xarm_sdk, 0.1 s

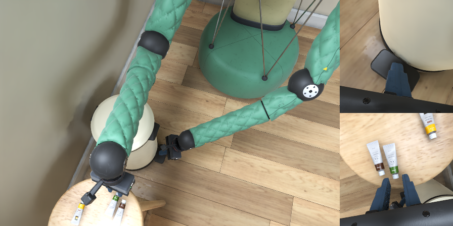R 957 -318 495, 23 -2 -97, -9 -100 0, 24. L 700 -273 60, 24 -54 -81, -91 -41 0, 0. Camera 1002 -130 1314, -38 -12 -92, -31 95 0
right.set_servo_cartesian([957.1, -318.4, 494.5, -179.9, -13.3, -5.0])
right.set_gripper_position(183)
left.set_servo_cartesian([699.9, -272.6, 59.6, 179.9, -36.0, -65.7])
left.set_gripper_position(0)

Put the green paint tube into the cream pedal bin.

right.set_servo_cartesian([956.0, -316.1, 480.4, -179.8, -10.8, -5.0])
left.set_servo_cartesian([700.0, -272.7, 59.3, 180.0, -36.0, -65.7])
